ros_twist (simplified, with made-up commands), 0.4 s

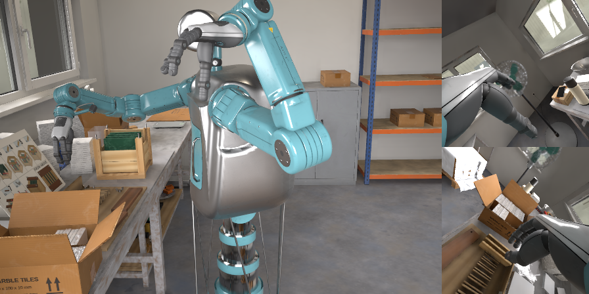R 538 -110 261, 0 0 -100, 28 96 0, 17, tips 15 31 125, 24 63 125, 7 63 125. L 215 563 572, 40 32 -86, -57 -64 -51, 96, tips 15 12 123, 21 -106 124, 4 -106 125. Base. Camera 309 1302 666, -19 -94 -27, -98 21 -3

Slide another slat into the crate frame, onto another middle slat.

right_twist: {linear: {x: 0.004, y: 0.015, z: -0.041}, angular: {x: 0.06, y: -0.02, z: 0.00}}
right_gripper: {position: 0.017}
right_thumb: {thumb_x: 0.000, thumb_y: 0.000, thumb_z: 0.000}
right_index: {index_x: 0.000, index_y: 0.000, index_z: 0.000}
right_middle: {middle_x: 0.000, middle_y: 0.000, middle_z: 0.000}
left_twist: {linear: {x: -0.001, y: 0.000, z: 0.000}, angular: {x: 0.00, y: 0.00, z: 0.00}}
left_gripper: {position: 0.096}
left_thumb: {thumb_x: 0.000, thumb_y: 0.000, thumb_z: 0.000}
left_index: {index_x: 0.000, index_y: 0.000, index_z: 0.000}
left_middle: {middle_x: 0.000, middle_y: 0.000, middle_z: 0.000}
cmd_vel: {linear: {x: 0.000, y: 0.000}, angular: {z: 0.000}}
